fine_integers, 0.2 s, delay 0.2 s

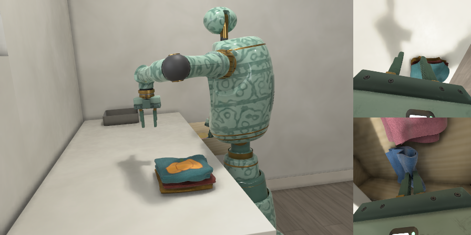R 203 -335 720, 28 21 -94, -86 -39 -34, 7. L 368 316 980, 0 0 -100, -97 -23 0, 41. Base. Camera -66 1510 1282, 25 -94 -22, -97 -24 -6
20280,-33526,71971,-23659,15022,-1766,737,36850,31636,98041,-24632,19494,16,4108,0,0,0

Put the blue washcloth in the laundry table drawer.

19749,-33678,71222,-24006,15239,-1589,432,36862,31642,98035,-24633,19493,19,4108,-7,-3,0
